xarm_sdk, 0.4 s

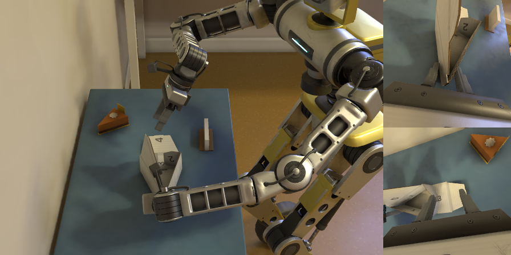R 482 -95 869, 51 2 -86, -26 -95 -17, 56. L 546 113 783, -21 -72 -67, -96 27 1, 36. Base. Camera 870 1052 1835, -30 -71 -63, -92 39 0
right.set_servo_cartesian([482.1, -94.6, 869.4, -168.8, -28.4, -20.9])
right.set_gripper_position(431)
left.set_servo_cartesian([546.4, 112.9, 782.5, 179.5, -48.3, -105.5])
left.set_gripper_position(280)
base.move(0.0, 0.0, 0.0)

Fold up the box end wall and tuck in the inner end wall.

right.set_servo_cartesian([458.1, -168.6, 829.7, -178.7, -35.0, -17.5])
left.set_servo_cartesian([546.3, 112.8, 781.3, 179.6, -48.1, -105.6])
left.set_gripper_position(238)
base.move(-0.1, 0.0, 0.0)
